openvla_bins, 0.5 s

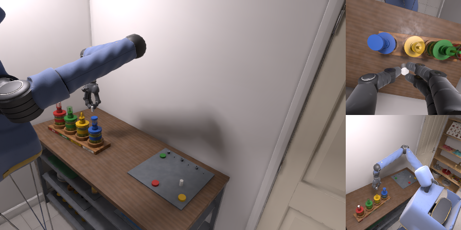R -567 -65 1545, -12 89 44, -87 -31 38, 9, tips 0 -16 176, 15 15 178, -15 15 177. Base. Camera 951, 10 -89 -44

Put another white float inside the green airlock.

38 91 132 129 128 128 0 128 128 128 128 128 128 128 128 128 128 128 128
